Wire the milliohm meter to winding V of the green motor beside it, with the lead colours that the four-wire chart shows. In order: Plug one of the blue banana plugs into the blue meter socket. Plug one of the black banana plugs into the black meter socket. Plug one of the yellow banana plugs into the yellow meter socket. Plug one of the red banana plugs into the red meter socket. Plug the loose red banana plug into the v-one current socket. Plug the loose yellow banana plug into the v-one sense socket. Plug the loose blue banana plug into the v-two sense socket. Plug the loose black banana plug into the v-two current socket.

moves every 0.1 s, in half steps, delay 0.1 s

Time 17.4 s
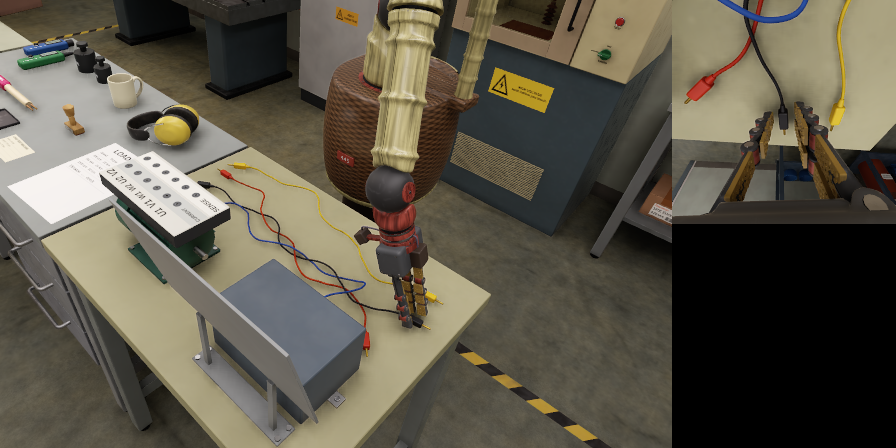C540 R550677401528595483554499584029e538527475

hold
hold
hold
hold
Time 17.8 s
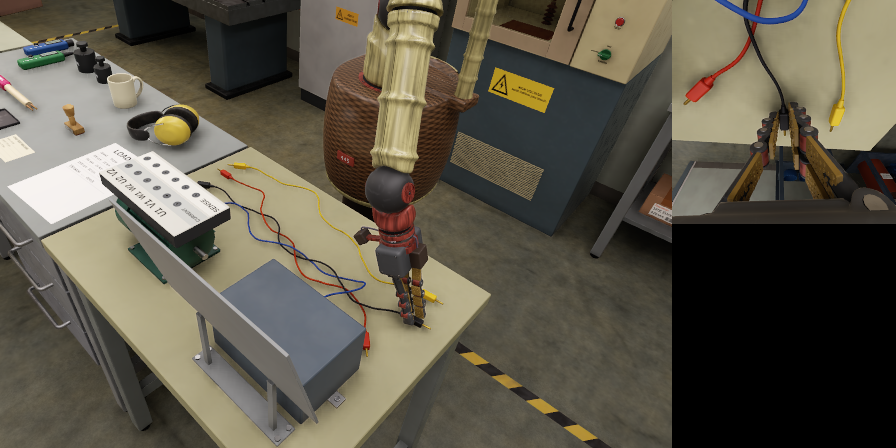C540 R550678401528595483554499584013e538528475

hold
R499482504
R493466505498506500500
R480454510497518495500
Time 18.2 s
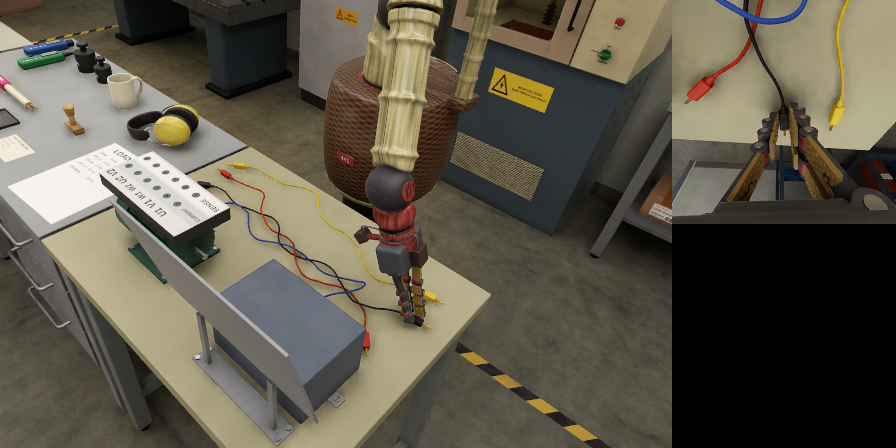C540 R550676401527595482554500584013e538527476

R465458522498532491500
R451466529498546489500
R445476532500556490500
R441482531500560490500
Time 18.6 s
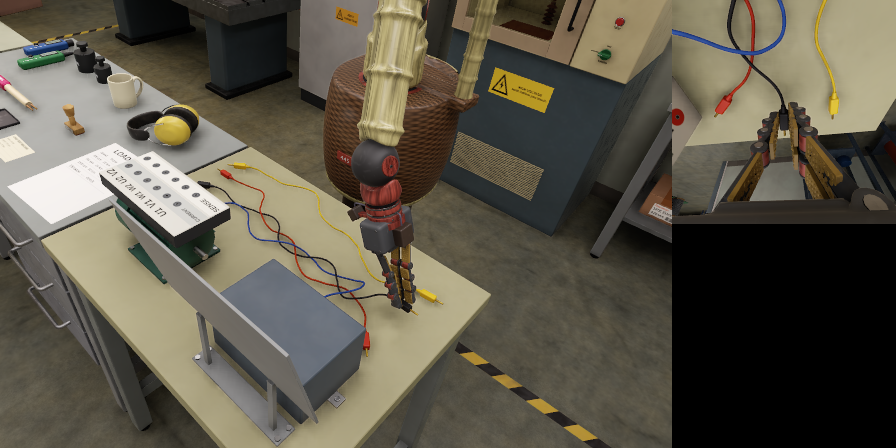C540 R542669405527593474574497567013e535520482

R441484531500560488500
R441486531500560488500
R440484533500560488500
R442480533502562490500
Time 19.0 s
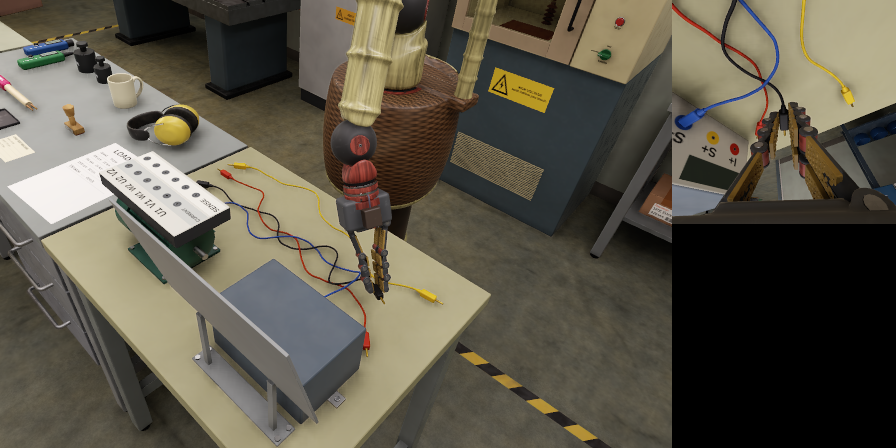C540 R531667410523591464593490535013e530516491

R442478533502562490500
R445480532502560490500
R445482528502560490500
R444488525504560489500
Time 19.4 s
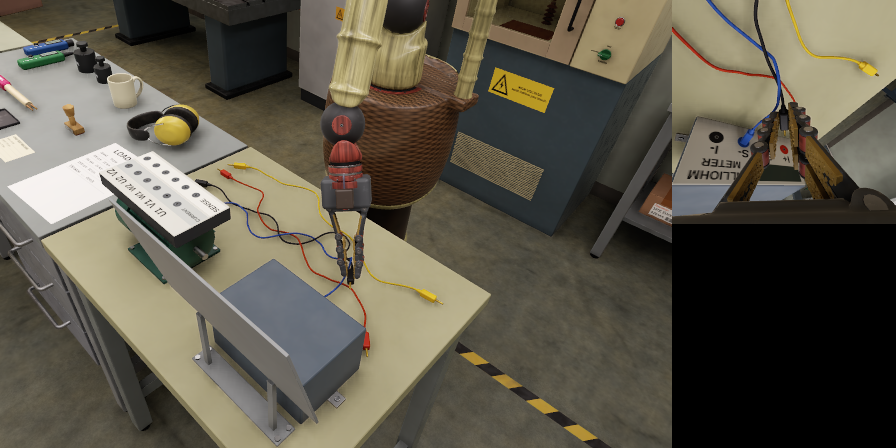C540 R518663417511589456597481487013e527512499

R443498521505560487500
R444516513505558487500
R448528506504552489500
R453530491504538493500
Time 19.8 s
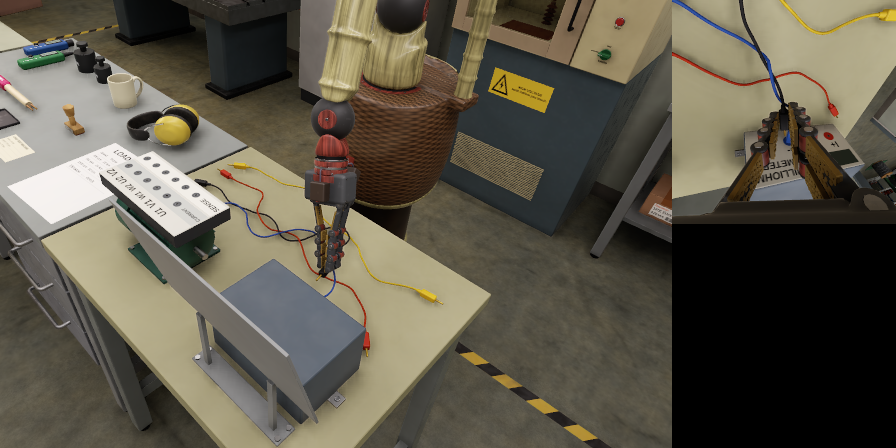C540 R506664420501590457581474447013e525511500

R459526480503524495500
R471516480
R484506489500504500500
R494498499
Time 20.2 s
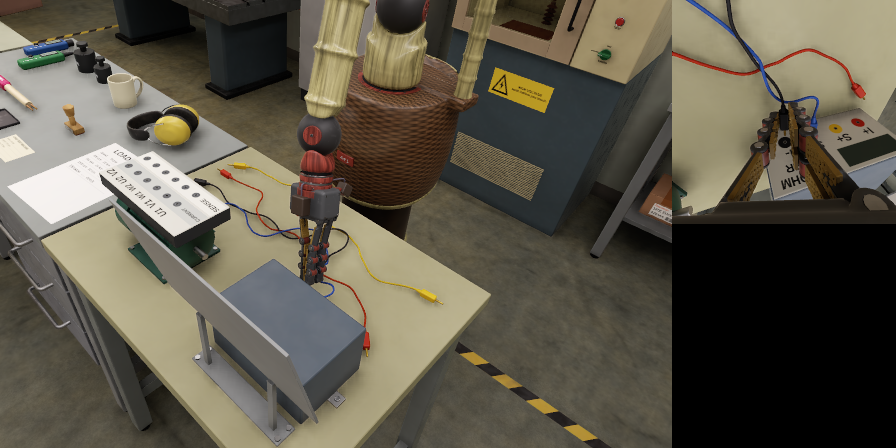C540 R499670416498591459571472435013e520515493

hold
hold
hold
hold
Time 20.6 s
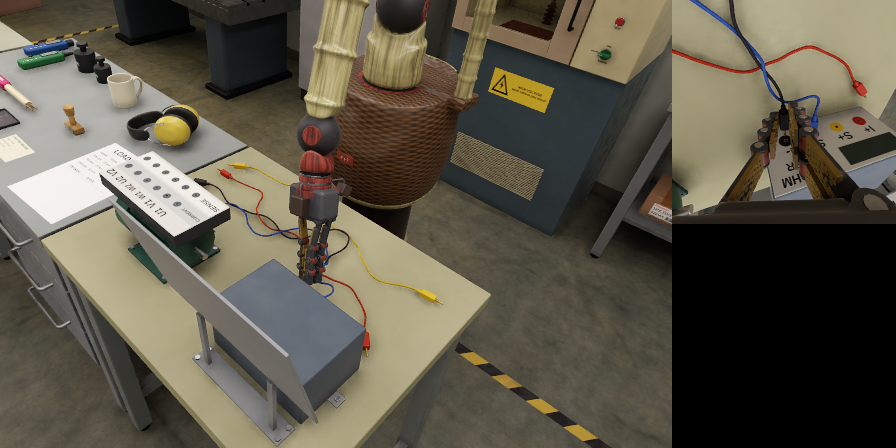C540 R498669416498591459571472435013e519515493

hold
R502498502
R502498502
hold
hold
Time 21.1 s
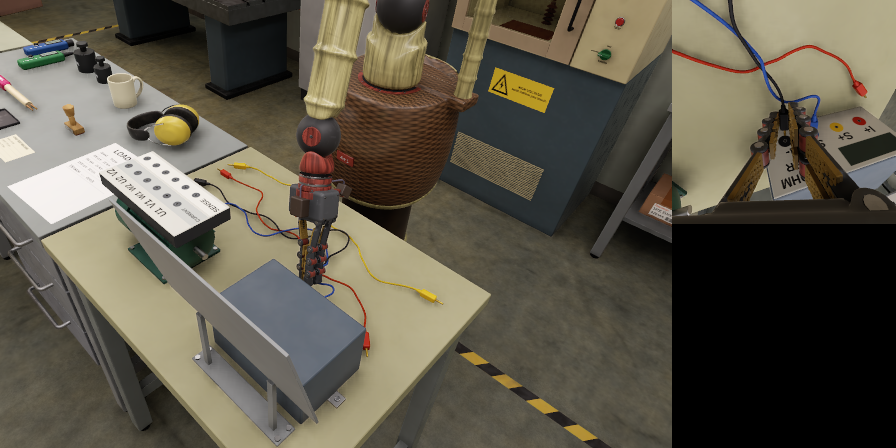C540 R499670416498591459571472435013e519515493

R498498502
R494496499498500502500
R493496496
R493496495
R493498495
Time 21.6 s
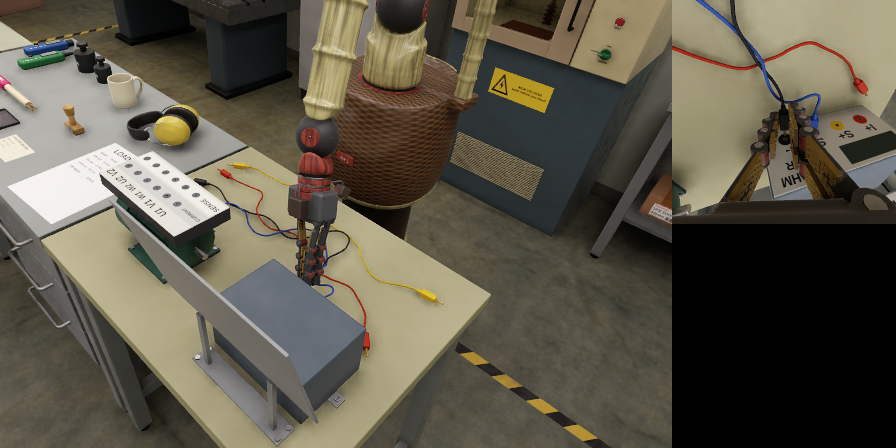C540 R497670415497591458571472435013e519516493

R493498495
R493496495
R493496495
R491496492
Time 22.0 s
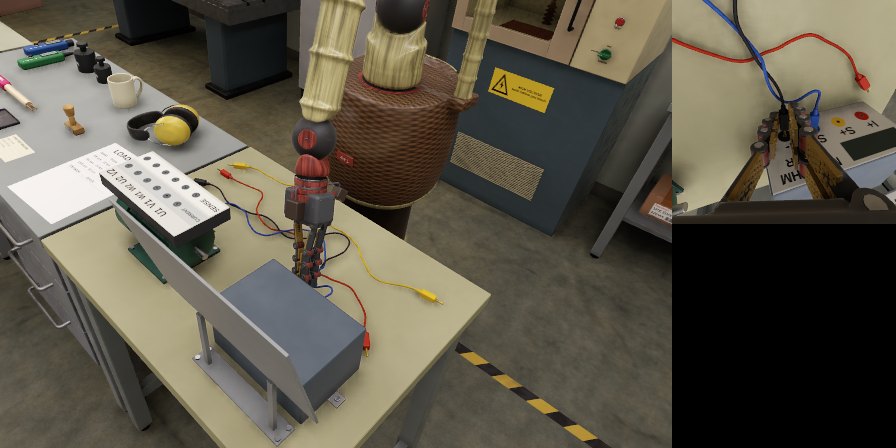C540 R496670413497591458571472435013e518516491

R491498492498500500500
R490496490
R488496487
R487496485497502504500
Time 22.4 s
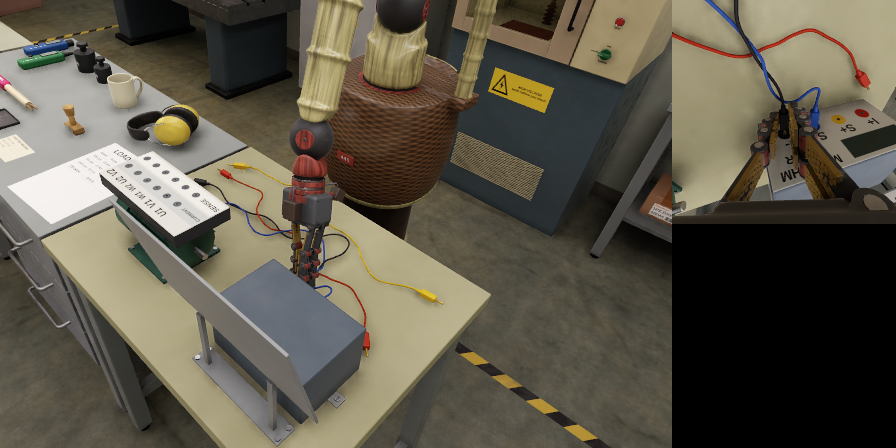C540 R495670412498591458571472436013e517516490

R483496482
R485496483
R483494482495502503500
R482494480
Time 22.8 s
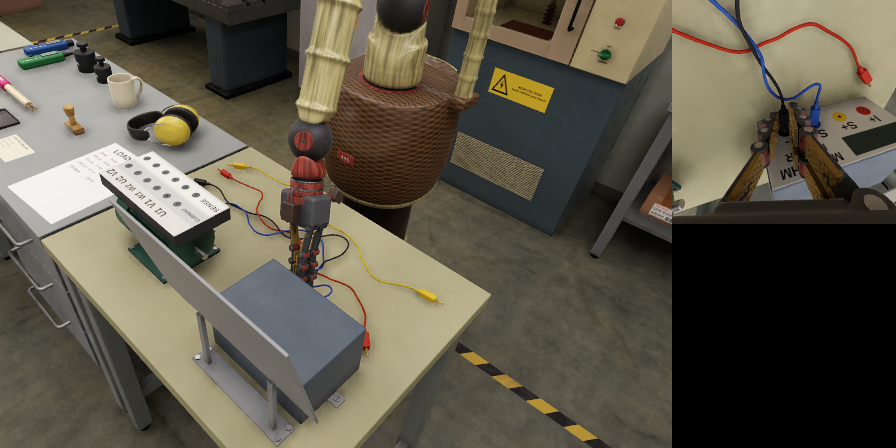C540 R494670411497591458571472435013e516517489

R478494475
R477494473495502503500
R473494470
R472492466493504505500e499510496
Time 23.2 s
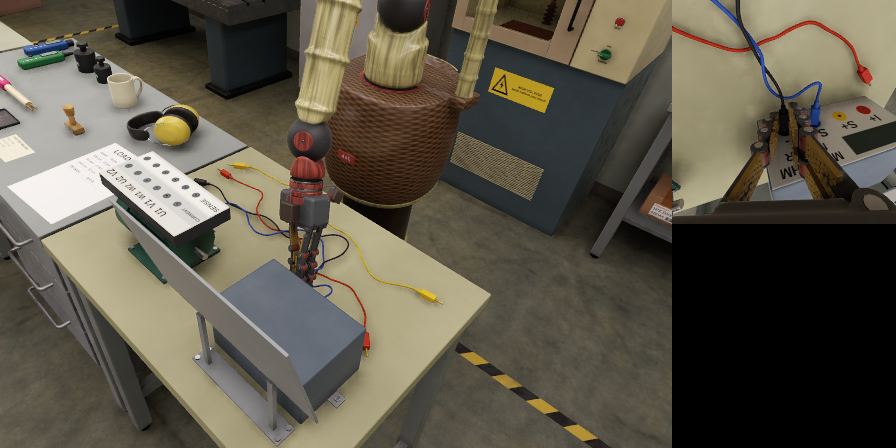C540 R494670411497591458571472435013e516518488

R498500500500500500500
hold
hold
hold
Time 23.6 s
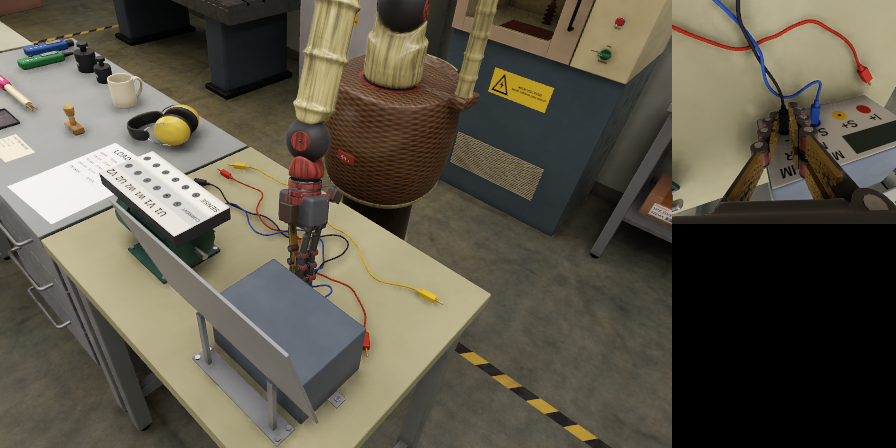C540 R494670411498591458571472435013e516516489

hold
hold
R499500504
R503502507
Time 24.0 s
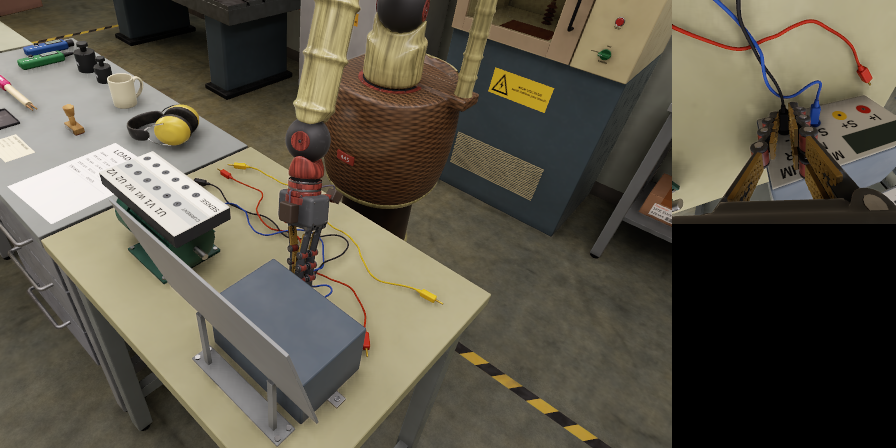C540 R494670411498590458571472436013e516517489

R504502509
hold
hold
R500496502500502500500
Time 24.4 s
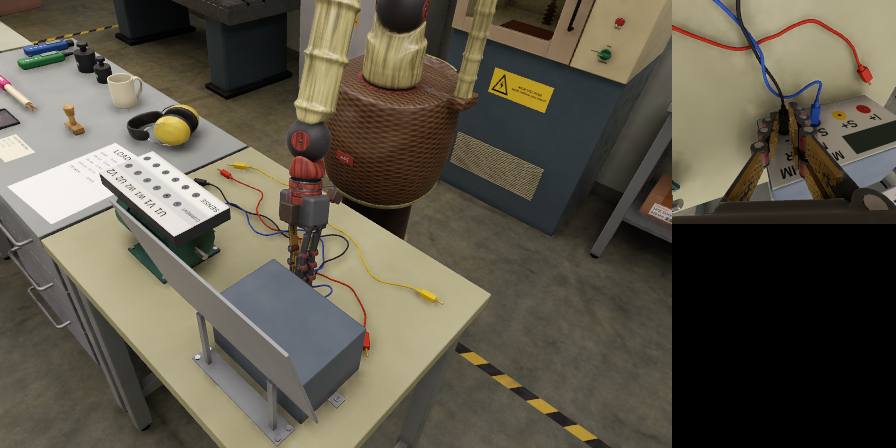C540 R494670411497590457571472436013e517517490

R495494497
R489492492498502502500
R485492485
R482492480495502503500
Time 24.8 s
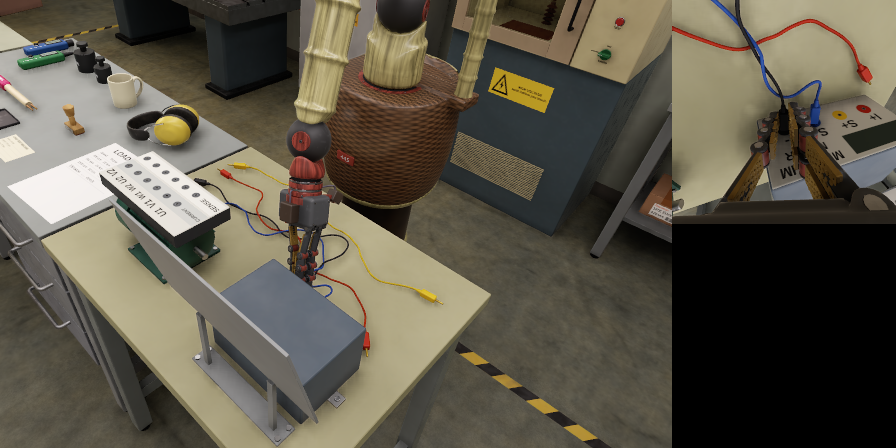C540 R494670411497590458571472435013e516516489

R476490475495502505500
R472490468493504507500
R468488465
R469488463
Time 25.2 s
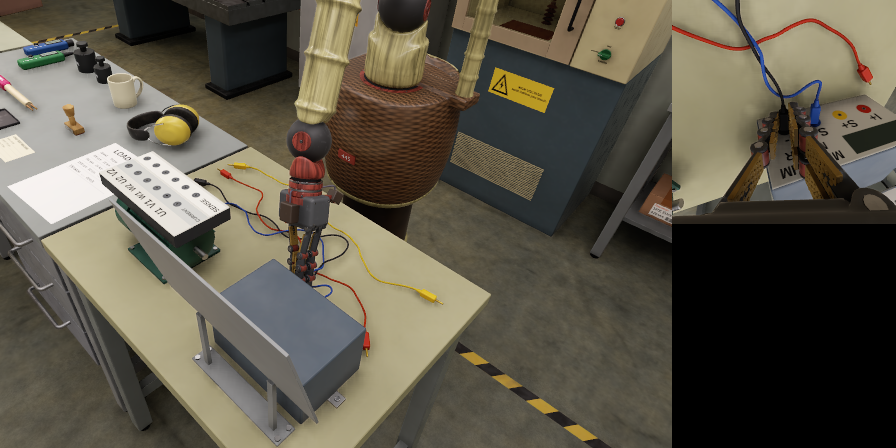C540 R494670411497590457571472435013e516517488

R470488465
R480490478498502502500
R490494490500500500500
R495496497500500500500
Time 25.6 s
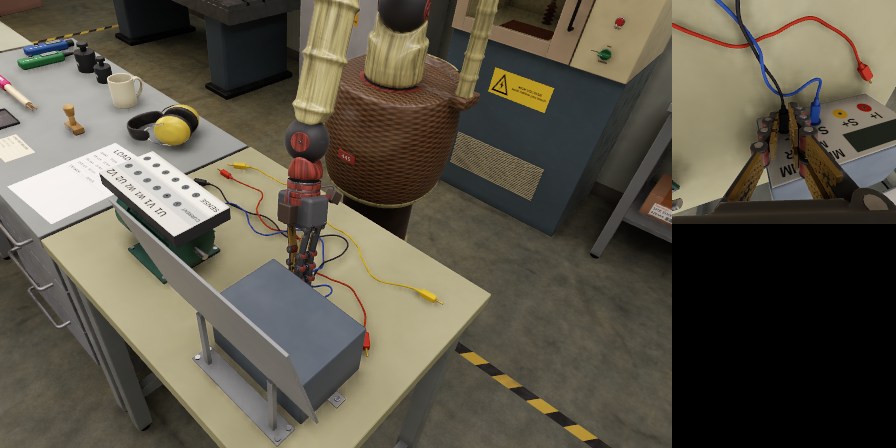C540 R493670410498591459571472435013e515517487

R500496502
R499498504
hold
hold
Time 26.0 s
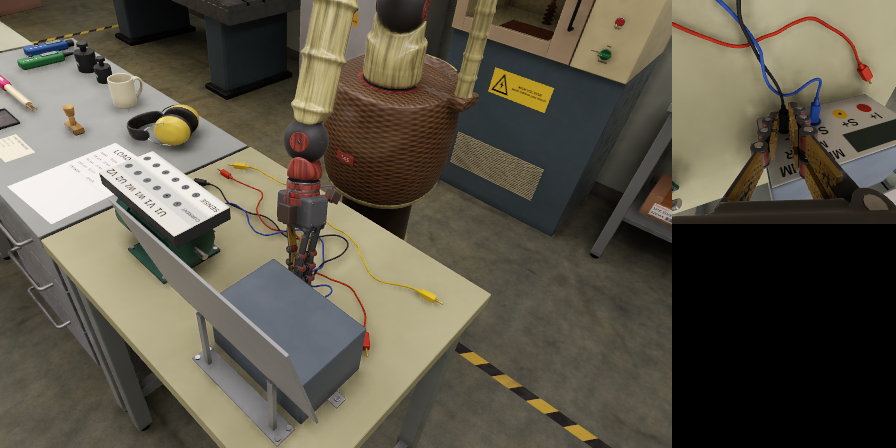C540 R493670410498591458571472435013e515516488

R501496504500500500500
hold
hold
hold
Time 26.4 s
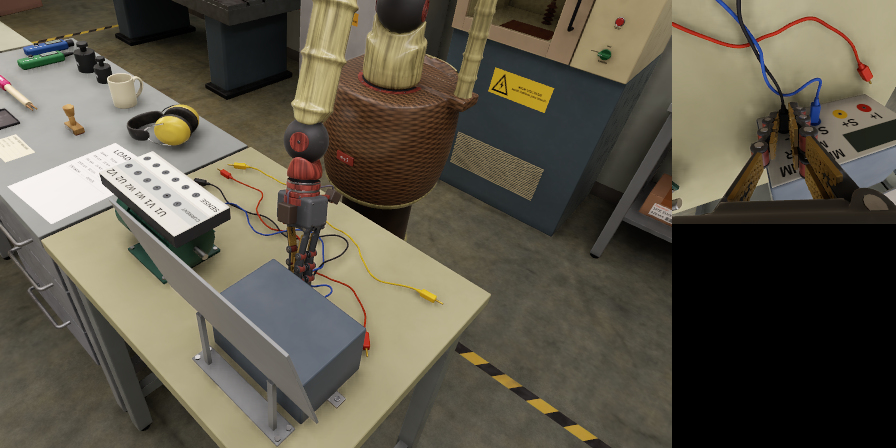C540 R493670410498591458571472435013e515516488

R503496505500500500510
R503496505498500500506
hold
hold
hold
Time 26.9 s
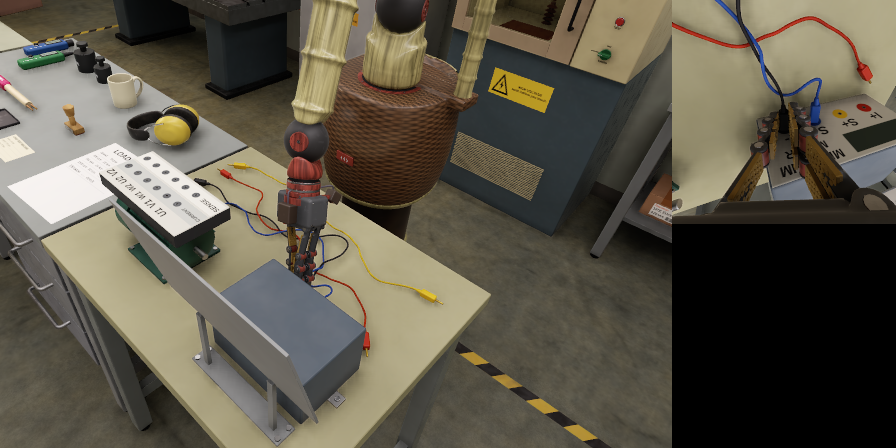C540 R493670410498591458571471435015e516516488

hold
R499496504500500500511
R498486508
R501470515
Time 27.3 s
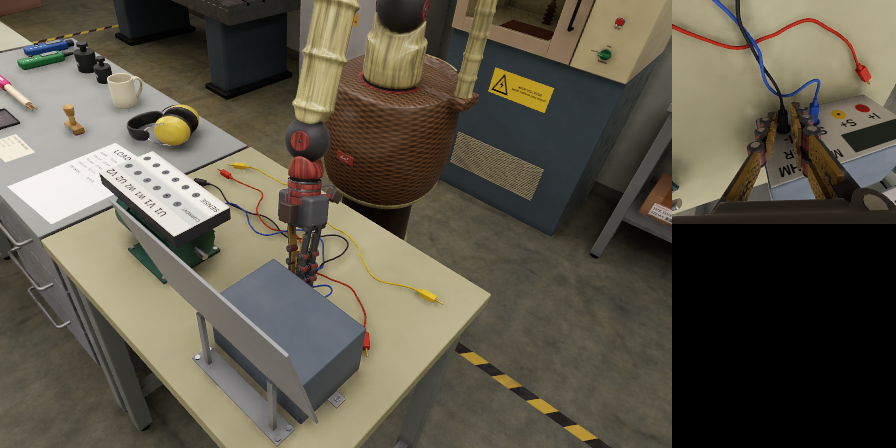C540 R494669410498591458571472435019e516516488

R510454522502494502500
R521444529501486504500
R540458524502472509500
R560478516504458511500
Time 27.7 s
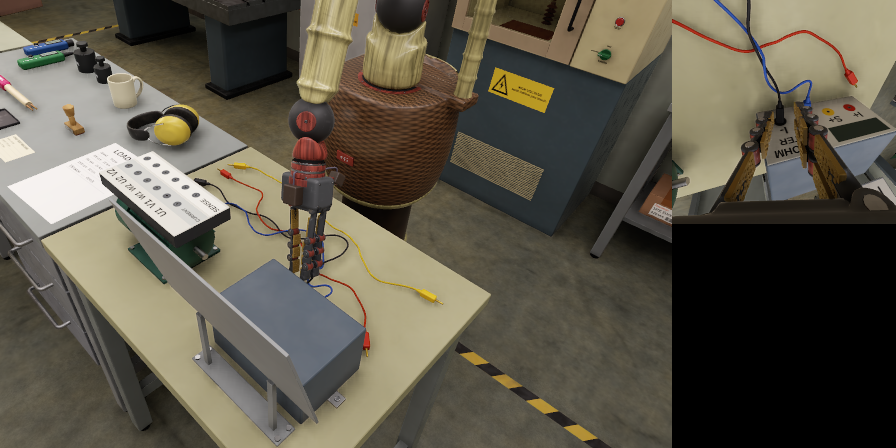C540 R496660414499591459576474440030e518508492

R577494511505444513500
R586498511504436513500
R590500510502432513500
R592502510502432513500
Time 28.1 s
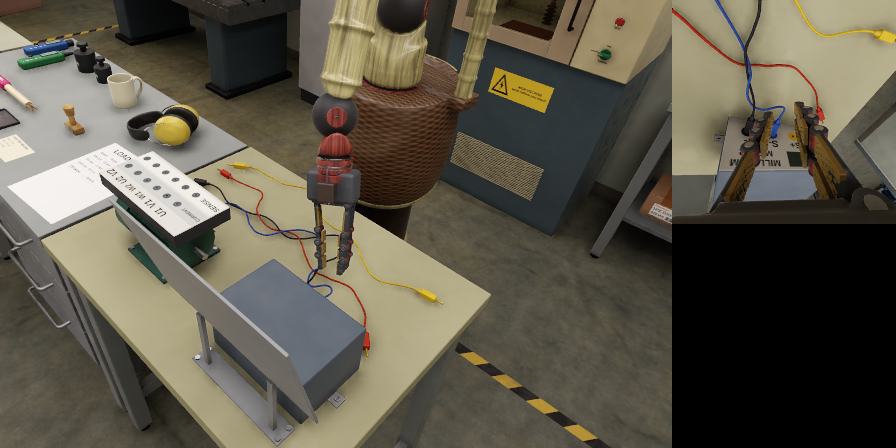C540 R512659416506592462595483475030e524504493

R592504508500432512500
R592506508500430510500
R593504506498430508500e531510478
R593504506498430508500e533512476
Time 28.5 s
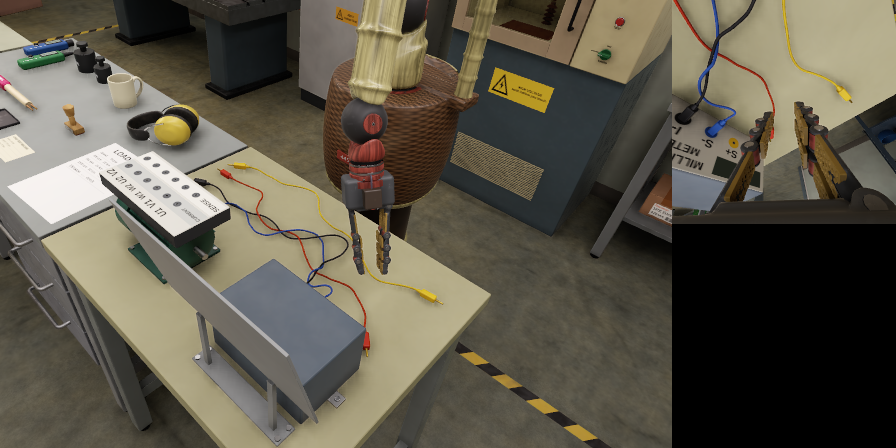C540 R532660417515594468597493524030e532505492

R591506506498432508500e535516476
R588512507497432505500e535520476
R580512506497438505500
R572516508497446504500
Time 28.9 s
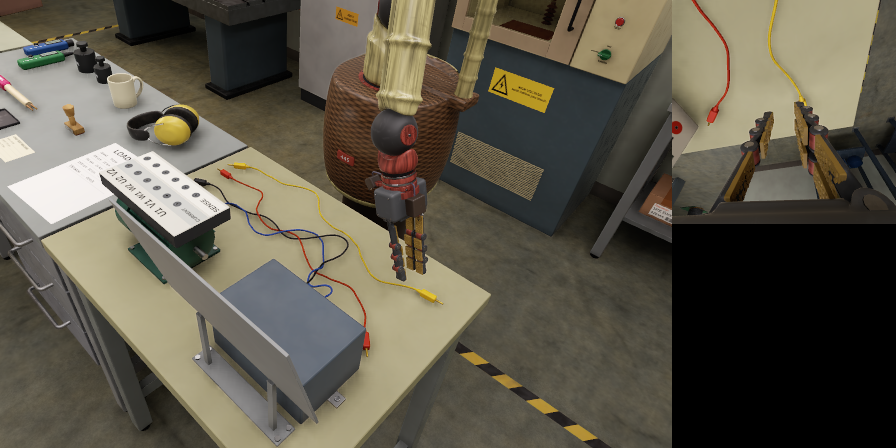C540 R550663417523594476574498567030e539507488

R552524506498462502500
R529534506498478500500
R509530504498490500500
R503518505
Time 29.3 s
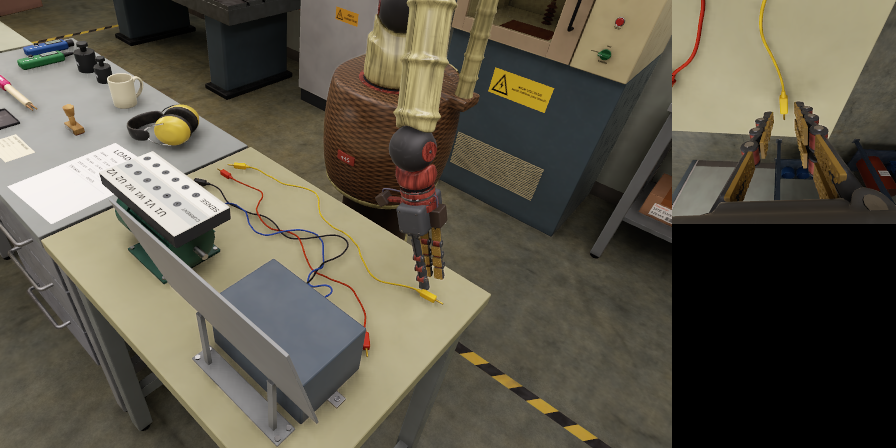C540 R560669418527595482556500583030e544512484

R500506502
hold
hold
hold
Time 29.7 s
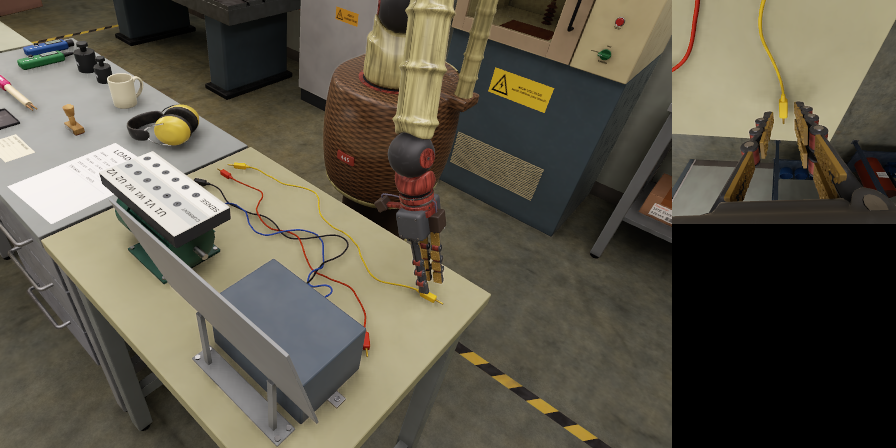C540 R560671418527595481555501583030e544514483

hold
hold
R497496504
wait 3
R502506502500504500500
R502516502500506500500
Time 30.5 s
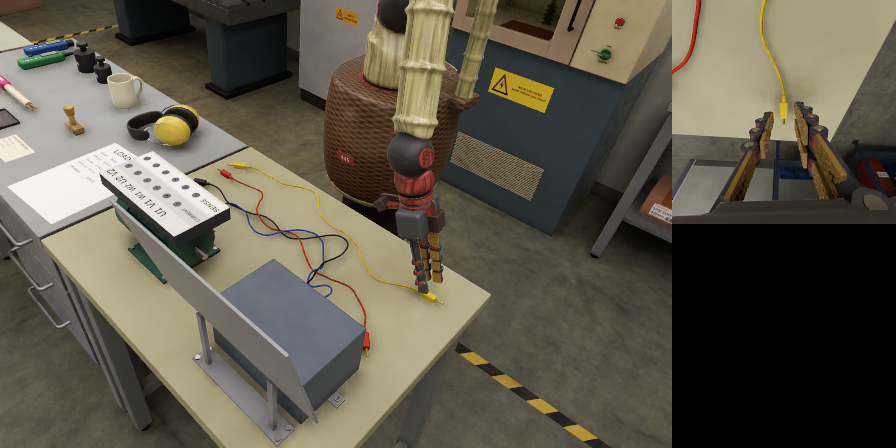C540 R560671418527595481556501583030e544514483

R501522504500506500500
R502520502
R500516502
R499512504500500500470
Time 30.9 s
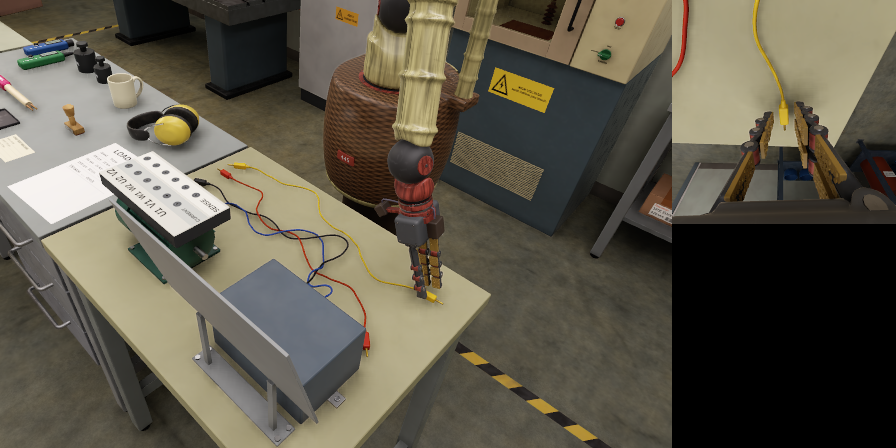C540 R560675418526595481559500581030e544517481

R499506504
R500502502
hold
hold
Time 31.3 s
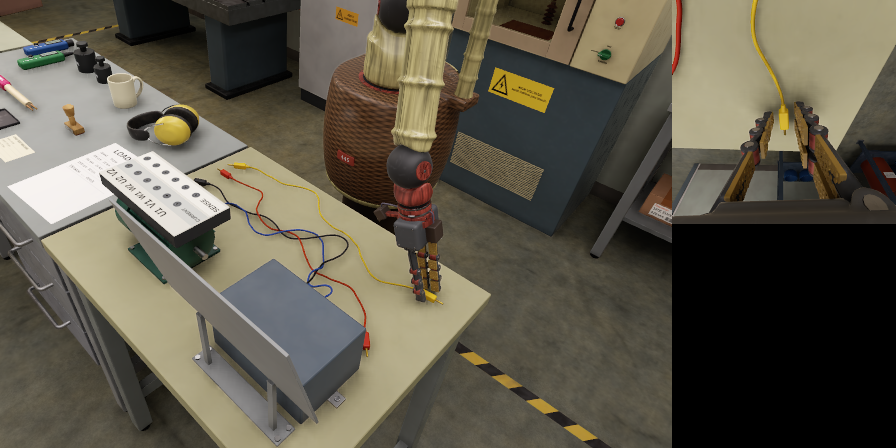C540 R560677418526595481559500581030e544519480

R500500502498500500500
hold
hold
hold
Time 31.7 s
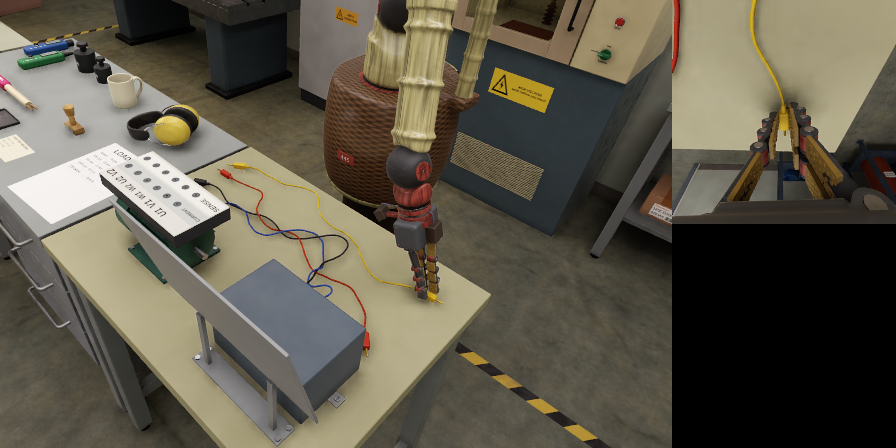C540 R560678418527594481559500581014e544519480

R498482502498502500500
R496466499498506500500
R486456497496518499500
R476460497494530499500
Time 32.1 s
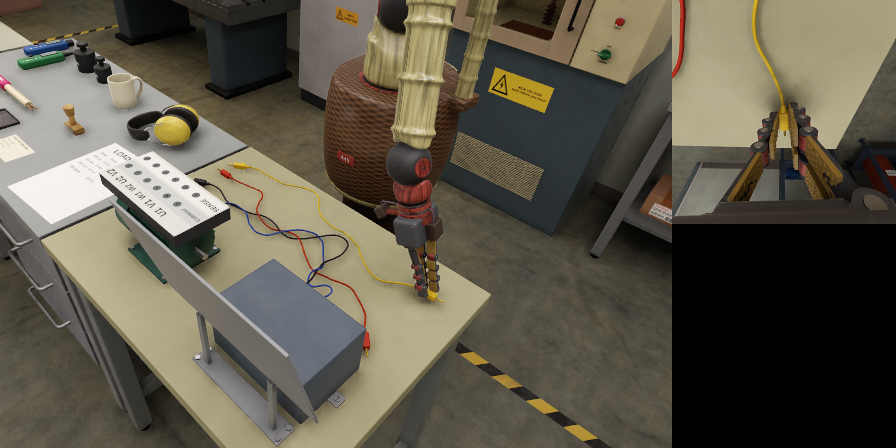C540 R559675417526594480560500580013e544517482

R466470495492544498500
R461480492492552498500
R459486492492558498500
R459486492494560499500
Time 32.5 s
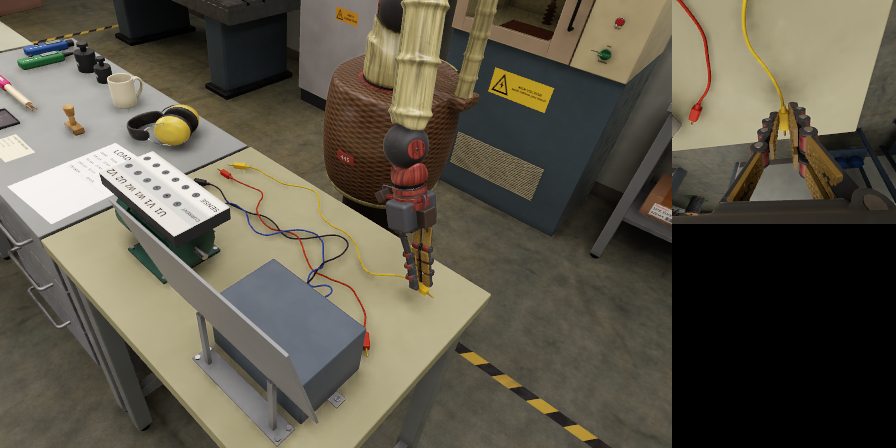C540 R553669416520593468580503559013e543513489

R459486490496560501500
R459488490495562503500
R460490488497562504500
R460488488500560502500
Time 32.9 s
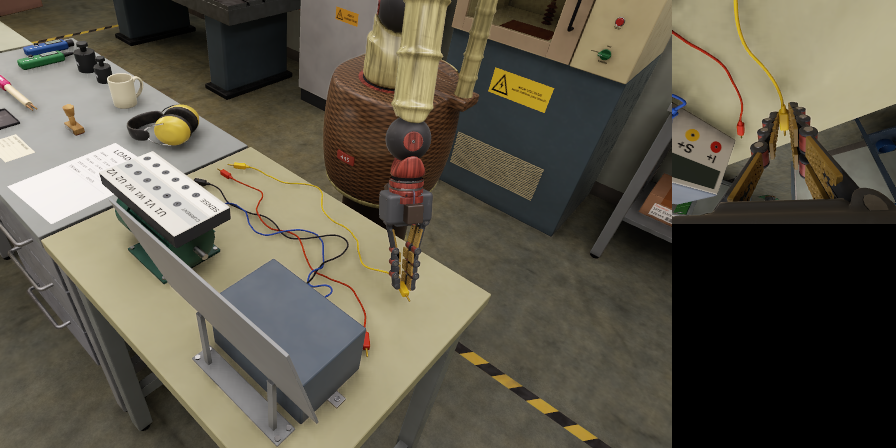C540 R545667413504591460598504520013e545513494

R458486485500560500500e510494469
R456490485500562498500
R454492485503562496500
R451494480504560493500
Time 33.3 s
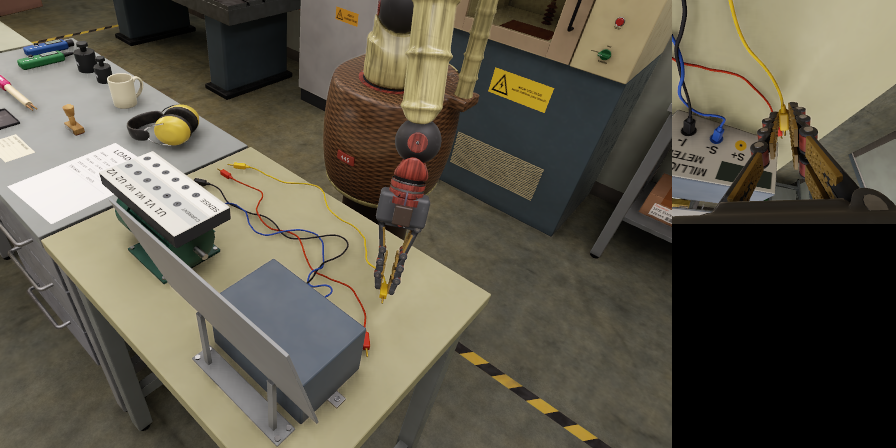C540 R536665409487591462597504476013e546512490

R447504477506556491500
R446510473506550491500
R451514472505536495500
R460512467503520496500
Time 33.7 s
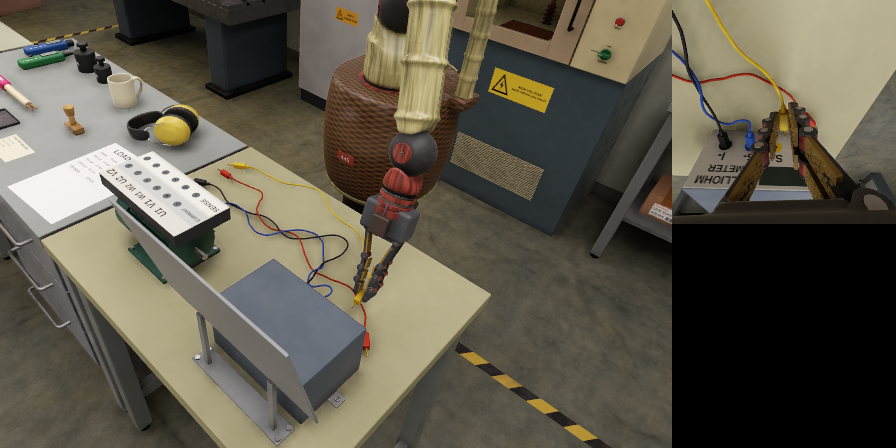C540 R525667404479594473580500440013e543512479

R474508476500508498500
R486502487
hold
R498496502
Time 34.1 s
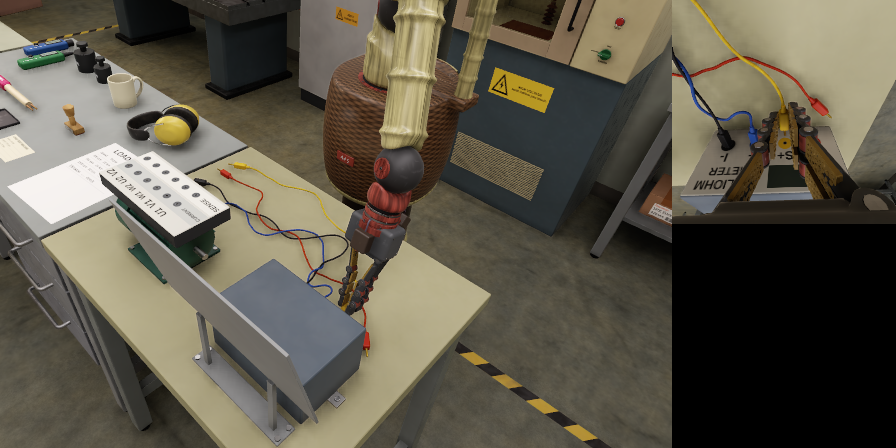C540 R519669399479595476574500433013e540517475

hold
hold
R498496502
R496496499498502500500
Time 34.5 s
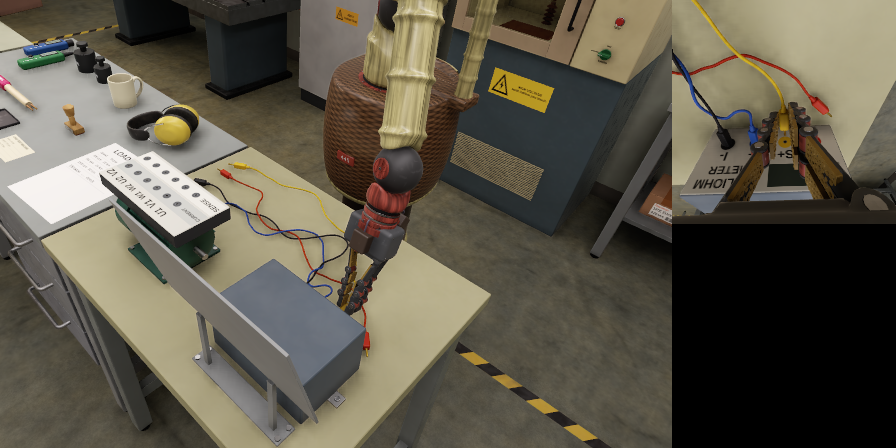C540 R519669399479595476574500433013e539517475

R493496496
R493496495
R493496495
R493496495
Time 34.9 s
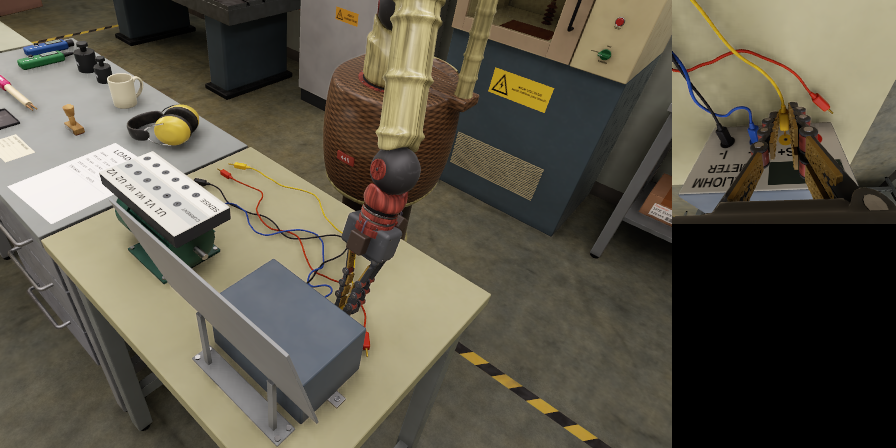C540 R517669397479595476573499432013e539517475

R493496495
R493496495
R493496495
R493496495498500502500
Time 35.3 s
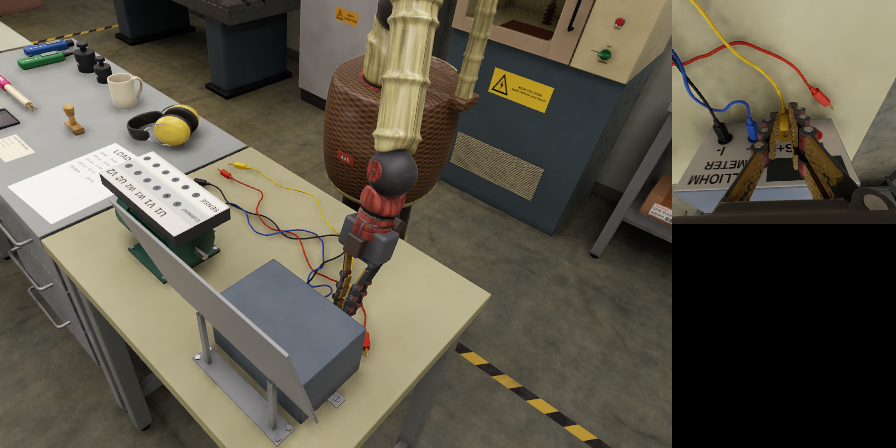C540 R516669396479595476573499432013e538518474

R493496493
R491494492
R492494490
R490494488
